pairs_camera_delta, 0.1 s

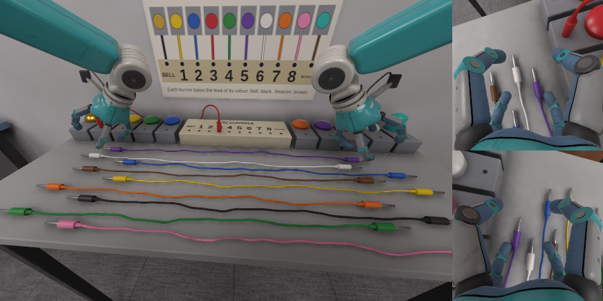R 351 -21 391, 68 63 37, -47 76 -44, 78, tips 0 -48 124, 45 0 124, 0 43 123, -45 0 124. L -337 -52 437, -68 54 49, -28 -81 51, 79, tips 0 48 124, 44 0 124, 0 -45 123, -44 0 123. Base. Head 0 35. Camera 278, 0 -82 -57

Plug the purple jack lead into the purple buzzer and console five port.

R: position x=-2 y=+2 z=+6 rotation rx=+2.4 ry=-0.2 rz=+2.9 grip=-16 thumb thumb_x=+0 thumb_y=+7 thumb_z=+0 index index_x=-12 index_y=+0 index_z=+0 middle middle_x=+0 middle_y=-12 middle_z=+0 ring ring_x=+12 ring_y=+0 ring_z=+0 | L: position x=+4 y=+2 z=+5 rotation rx=+1.4 ry=+0.5 rz=-3.3 grip=-16 thumb thumb_x=+0 thumb_y=-7 thumb_z=+0 index index_x=-12 index_y=+0 index_z=+0 middle middle_x=+0 middle_y=+12 middle_z=+0 ring ring_x=+12 ring_y=+0 ring_z=+0
